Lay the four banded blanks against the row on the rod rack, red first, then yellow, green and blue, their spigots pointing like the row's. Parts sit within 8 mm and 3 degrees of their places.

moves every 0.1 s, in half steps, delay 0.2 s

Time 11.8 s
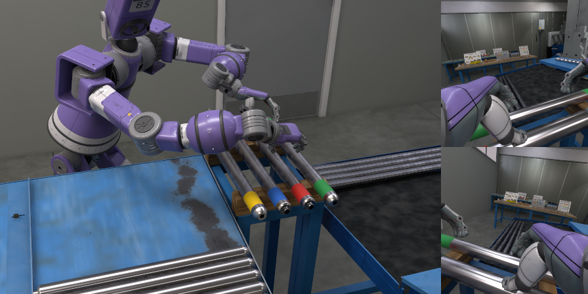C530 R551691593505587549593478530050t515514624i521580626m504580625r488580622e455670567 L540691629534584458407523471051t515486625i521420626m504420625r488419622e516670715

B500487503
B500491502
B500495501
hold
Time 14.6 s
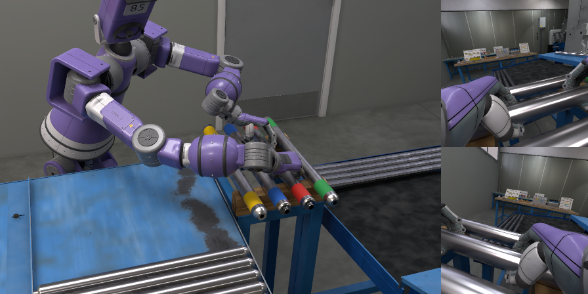C530 R553711587504587549592478531028t515525624i521570625m504567625r488565622e457678565 L541711623535584459408523469029t515475624i521429625m504433625r488437622e510679709

Ri499475492r500499500
hold
hold
L498496501
L498494501
hold
L498494501500500500500
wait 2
R500492500 L498490501500500500500
R500486500 L498484501
R500470500 L498470501
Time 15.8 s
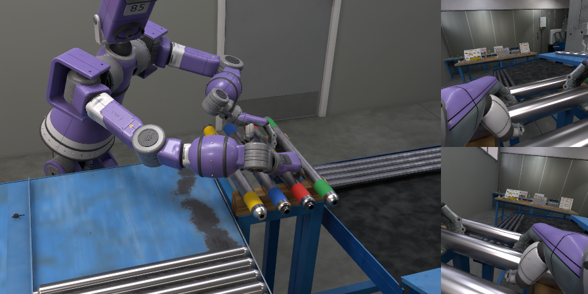C530 R553711587504587549592478531027t515526624i520570625m504566625r488563622e457678565 L541711623534584459408523469029t515475624i521430625m504434625r488437622e510679709

R499452498t503535486i500477492m500491497 L498452501t505464485i499524492r500505498
R499426498 L497426502e509462499
R498404504502502496500r500495498 L494412506e509454504
R495390510501506494500 L497408521501506497500e507458522
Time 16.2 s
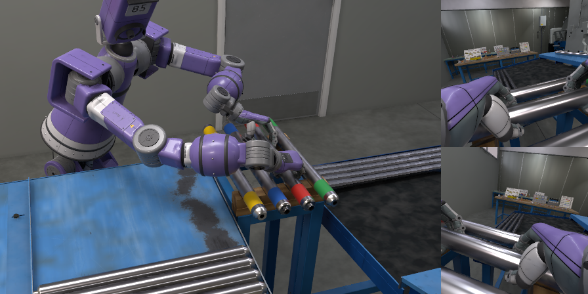C530 R553709586503587549593479531028t514524624i521569625m504566625r488564622e457677565 L542707622534585459408522469029t513477624i521431625m504434625r487438621e510678709

R494406520500510496500 L508426535500512496500e502466544
R495434536500518493500e471490469 L523446554500520493500e494474580
R494462551501528490500e464502466 L532468570502528492500t505461484m500508496r501501500e481482609
R493476564501534487500e464500469 L541478583501534490500e467486627
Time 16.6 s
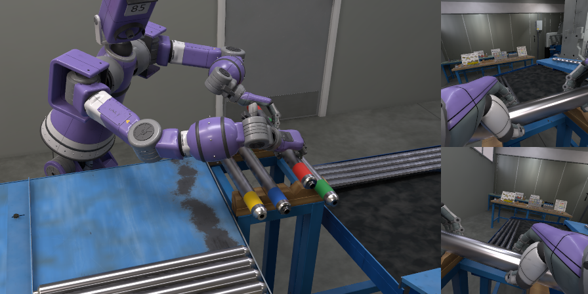C530 R553693589508587549594477525028t513524624i521569625m504566625r487563621e455671561 L543693626534584457406524474029t514477625i521432625m504435625r487440621e511670713

R491478572500536486500e473492477 L546482587500536488500e454486629
R490480570500532486500e487492487 L541486583500534488500e448486613
R492478562501528487500e499496498 L535486570500530488500e456484587
R492480540501520490500e505502504 L523486547499522491500e467486556
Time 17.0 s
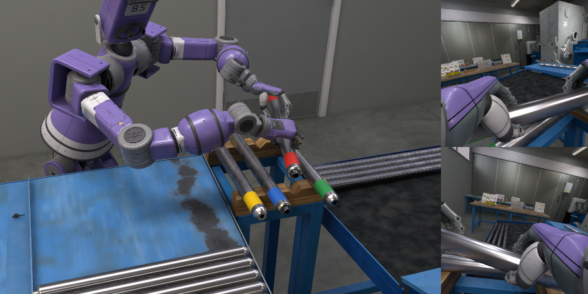C530 R554692603526586545595470502028t514524624i521568625m504565625r487562621e448672556 L553691641528582451405531497029t513477625i521432625m503435625r488439621e505668736

R493480523500512493500e506502506 L513484532500514496500e479490534
R494480509e504498502 L501484516501508497500e489492516
R494480502501502497500e503494501 Le495494508
Re499492498
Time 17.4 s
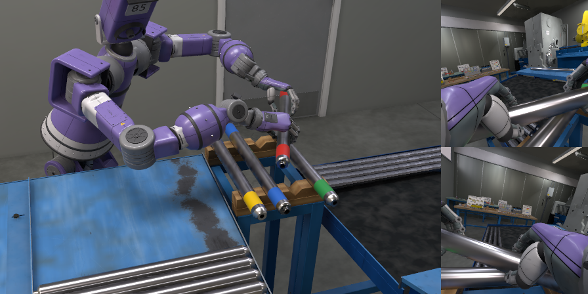C530 R554692612536584541593465490028t514523624i521568625m504565625r487562621e449673556 L558691649525581447407535510029t513477624i521432625m503435625r488439622e498667749

hold
L494486506
L494486506 B501500496
B501501488
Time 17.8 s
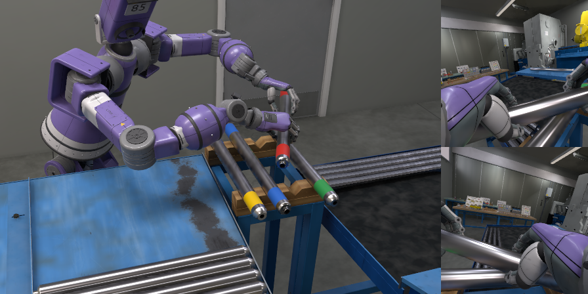C530 R554692612537583542593465489028t514523624i521568625m504565625r487562621e449674556 L558691649525581447407536510029t513477624i521432625m503435625r488439622e498666749

B502502478
B504502469
B505503461
B506503453
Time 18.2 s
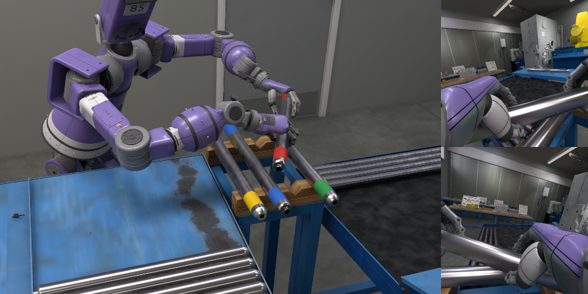C530 R552692606538583540592465485028t514523624i521568625m504565625r487562621e446674555 L558691643523581446408536514029t513477624i521432625m503435625r488439622e501666747

B507504446
B508504439
B508505432
B509505427
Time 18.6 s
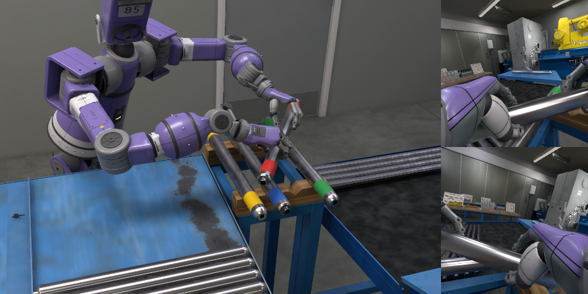C530 R545692585544583534589465472028t514523624i521568625m504565625r487562621e434674551 L556691621515581443411536527029t513477624i521432625m503435625r488439622e513666733

B509505423
B510505420
B510506416
B511506415
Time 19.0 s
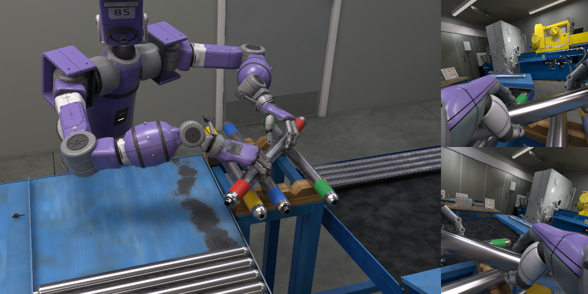C530 R529692557550583524581465454028t514523624i521568625m504565625r487562621e414674547 L548691589503581442418536546029t513477624i521432625m503435625r488439622e529666709

B511506414
B511506415
B510506415
B510505419
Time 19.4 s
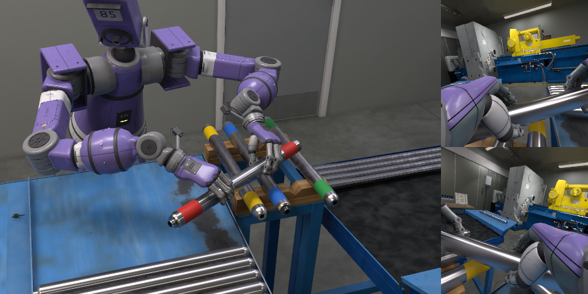C530 R504692529554583511567465435028t514523624i521568625m504565625r487562621e389674548 L530691556488581443432536564029t513477624i521432625m503435625r488439622e541666677

B510505422
B509505425
B508505431
B507505439
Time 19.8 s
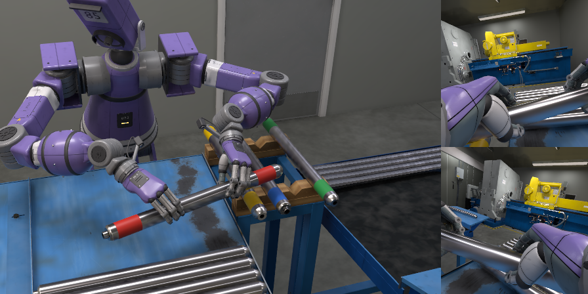C530 R473692509555583498550465421028t514523624i521568625m504565625r487562621e367674554 L505691530475581447449536578029t513477625i521432625m503435625r488439622e544666644

B507504444
B506504451
B505503461
B504502469
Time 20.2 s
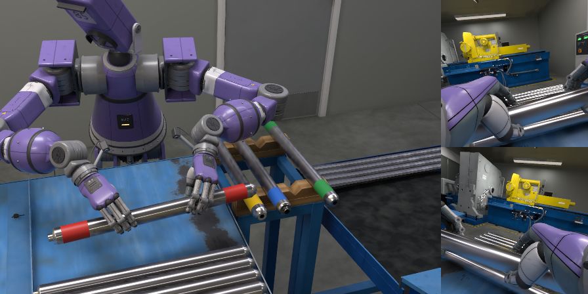C530 R448692500554583488536465413028t514523624i521568625m504565625r487562621e350674564 L483691514466581452464536586029t513477625i521432625m503435625r488439622e542666618

B503501477
B501501487
hold
hold
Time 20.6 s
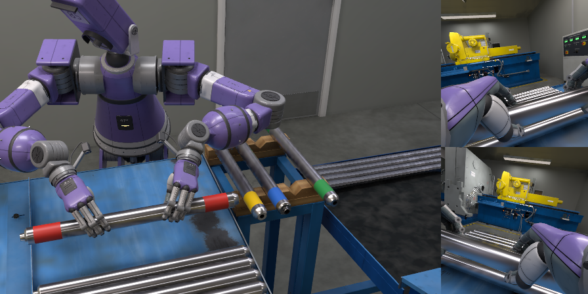C530 R436692497553583484528465411028t514523624i521568625m504565625r487562621e343674569 L472691508462581455471536589029t513477625i521432625m503435625r488439622e538666605

hold
hold
hold
R497490507503500501500 L503494508503500501500
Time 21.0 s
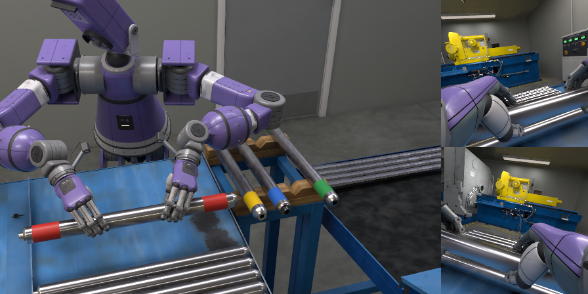C530 R436692497553583484528465411028t514523624i521568625m504565625r487562621e342674570 L472691508462581455471536589029t513477625i521432625m503435625r488439622e538666604

R501502509506500501500 L506506510506500501500
R505522508509498504500 L512526511509498504500
R509534506512498504500 L514540510513498506500
R510546505516498506500 L515554509518500505500
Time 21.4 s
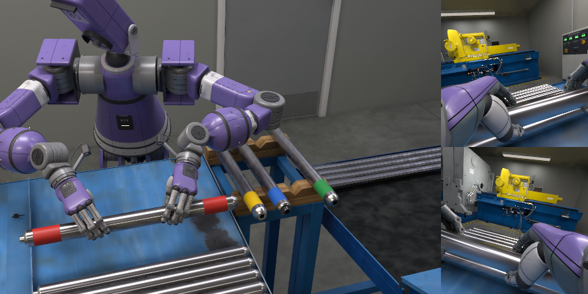C530 R436695497552584486528468410028t514523624i521568625m504565625r487562621e343675570 L472694508462582457471533590029t513477624i521432625m503435625r488439622e538667604

R509550506516498506500 L515556509515500505500
R506548506510498505500e519514497 L511552510512500504500
R502540506506498501500e512516500 L506546510
R496526505e506512501 L504532510503500501500
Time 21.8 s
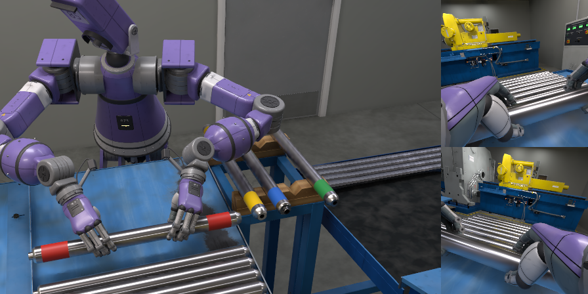C530 R439709498549587497530479407028t514523624i521568625m504565625r487562621e347678569 L475708509459584466469522592029t513477624i521431625m503435625r488439622e538670605

R495520508500500500500e503510501 L501524509
R496510505e503506501 L503514508
R496502505e502504499 L503506508
R496498505e500500500 L503500508
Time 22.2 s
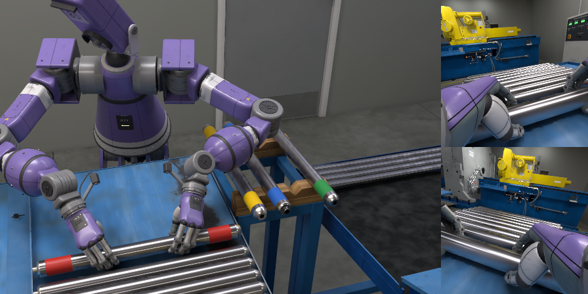C530 R439719498548588498531481407028t514523624i521568625m504565625r487562621e350682569 L475718510458585468468519593029t513477624i521431625m503435625r488439622e537674605

R499514506t503529491i499484495m500494497r500498499 L499510506t504471491i499517495m501507497r500501499
Rt501510498i500494499m500498499r500499500 Lt501490498i500506499m500503499r500501500
Rt500499500i501500500m501500500r500501500 Lt500501500i500501500m499500500r500499500
Rt500497500i500499499m500500499 Lt499503500i500500499m500500499
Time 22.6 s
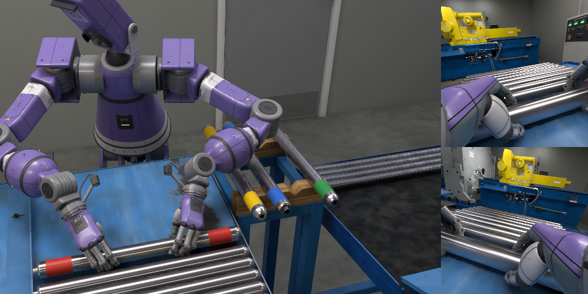C530 R439719498549587498531481407028t514524624i521570626m504566625r487563621e350683569 L475719510458585467468520593029t514476624i521430626m503434625r488438622e537675605

Rt499497500i500499499m500500499r500500499 Lt499503500i500500499m500500499r500499499
R500514507t499497500i500499499m500498498r501498498 Lt498503500i500500499m501501498r501501499
Rt500494500i500503500m500502499r501504499 Lt499507500i500497500m501497499r501496499
Rt500490501i500508500m501507499r501506499 Lt499510500i500493500m501493499r501494499
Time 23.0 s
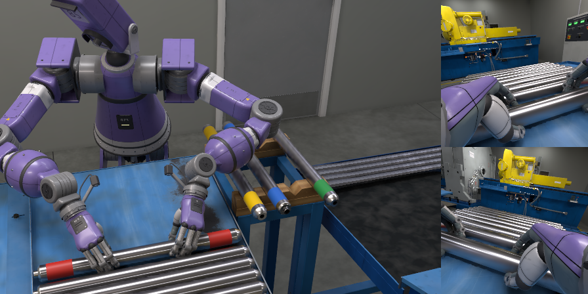C530 R440719498549587498531481407035t514522624i521573626m504571626r486568623e350683569 L476719510458585468468520593035t515478624i521427625m503430626r487433623e537675605

Ri500508500m501508499r501509499 Li500493500m501492500r500492498
Rt500491501i500503500r500508499 Lt499508501i500497500m501493500r500490499
Ri500498500m500506500r500504500 Li500502500m501495500r499495500
R497512502501500502500i500496500 L501508502502500499500t499505501m501496500
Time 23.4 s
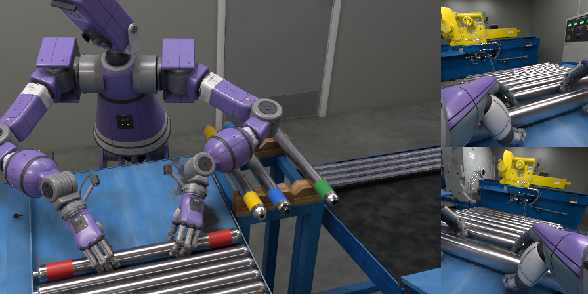C530 R440719498549587497531480407045t516518624i521581625m504576625r488575621e350683569 L475719510458585467469520593047t515483624i521420625m504424625r488425621e537675605

R498506501498500501500t499493501i500498500r500503501 L501504502499500498500r499498501
R497498502494500499500t498494500m499503501e489496502 L501494502495500496500m500499500
R497488502492498498500r500503500e485494502 L502484503491500496500t500499500m499499500r500500501
R497476502489498498500t499499500m500499501 L502474503488500496500t500491499i500505500m499502500r500501500e507492507
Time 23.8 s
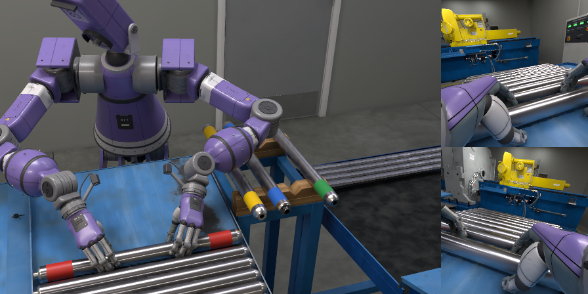C530 R440718498549587496530478407051t516513625i521578626m504580625r488578622e350684570 L475718510458584466468522592051t515486625i521421625m505419625r487422622e537675606

R498472501488500496500t500503500m500499500 L501472502488500496500t501484498i499507499m500504500
R498476494491500496500t501512499i499495499m500497499r500499500 L502476496491500496500t500501500i500498500m500502501r500501499
R503484486492500498500t501514498m500497499r500499500 L506484487493500497500i500495500r500499499
R507490477494500499500t500499500i500503500m500499500 L511492476494500499500m500499500
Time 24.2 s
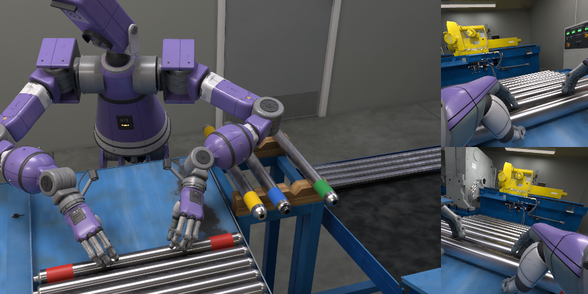C530 R439713498552585489530470410051t515512625i521577625m504580625r488580621e347683570 L476713510461582459469531590037t515477624i521427625m504422625r487422622e538674607

R510498470m500501501r500501500 L510498470r500499500
R510500468497500499500r500501500 L510500468497500499500t500502500i500499500m500499500r500499500
R511500469m500501500 L510500470t500501500
R508502476 L508500479
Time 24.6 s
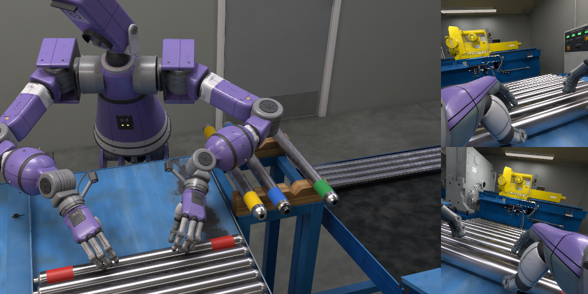C530 R441712492552584486530467411048t515515624i521579625m504579625r488580621e349682569 L478712505462582457470533589049t515485625i521421625m504421625r487420621e537674606

R505500485 L505500485
R502502492t500503500
Rt500505500 Lt500497500
Rt499506500 Lt500495500
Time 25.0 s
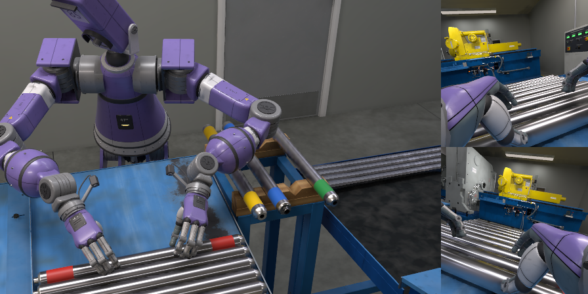C530 R442711489552584486530466411055t515510624i521579625m504579625r488580621e354681567 L479711501462581456470534589054t515490625i521421625m504421626r487420621e536675603

Rt499508500 Lt500494500
R502502496t499509500 L502500496
R500490500t499510499 L500490500t500493499
R500476507 L500474504t500493499
R503458517499504498500t499509499 L504456510500504500500t500494499
R512446530499510498500t500501500 L511444514503508498500t500501500
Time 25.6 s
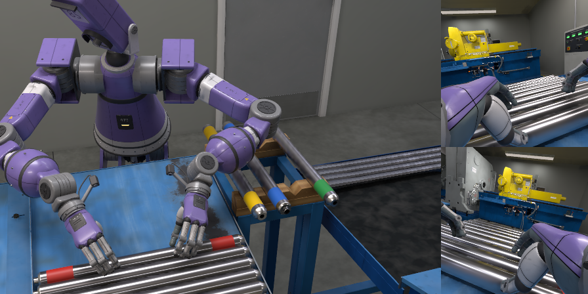C530 R442711489552584486530466411053t515511625i521579625m504579625r488580621e354681567 L479711501462581456470534589052t515487624i521421625m504421626r487420621e536674603

R529440543501518497500t500496501 L528438511506516498500t500503501e518448517
R545444549501524497500 L544440506508524497500
R558454554501530494500t500496500 L556448502509530499500
R561464556501532494500e555508489 L560460502509532499500e511472517
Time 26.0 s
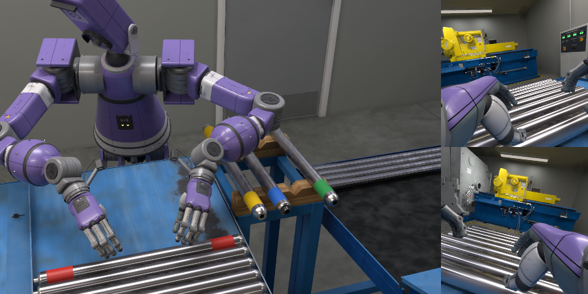C530 R445701494552583482524466409047t515518624i521579625m504579625r488580621e352680567 L481700503460583460476532591049t515484624i521421625m504421626r487420621e539667606

R566470560504536495500e571502486 L565468502508534497500e505490508
R570474562505538497500 L565478506508538497500
R574486565508538497500 L567486509506540498500
R574494565511538498500 L565496513503540498500
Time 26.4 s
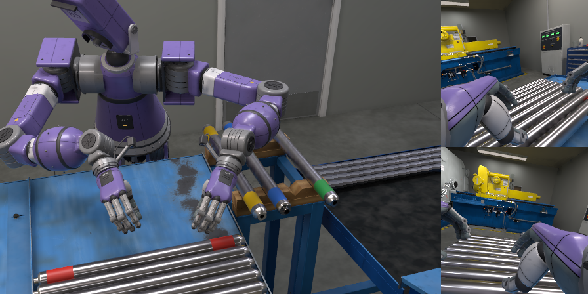C530 R457692505550582471501467406050t515514624i521579625m504580625r488580621e363681565 L494692504454585475497527596050t515486625i521421625m504421626r487420621e542661610

R570504562511536498500e610492506 L559504515502538499500
R560508554509530499500e593474505 L550506516502534499500
R545508540507522500500e569468504 L538508511501526497500
R529508527506516501500e547474503 L524508508499518498500
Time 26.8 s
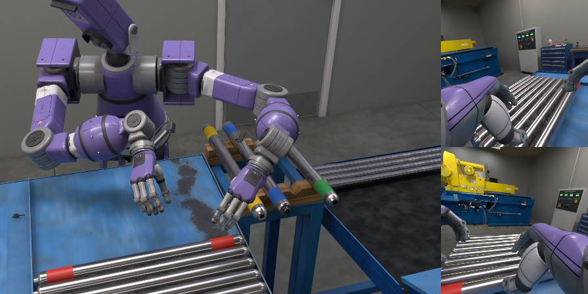C530 R471690518544583464474473407051t515514624i521579625m504580625r488580621e385681565 L507690507451586491524523594050t515486625i521421625m504421626r487420621e540663607

R513504513e525486503 L512504504
Re510494501
R501500502 L500500500502500499500
hold
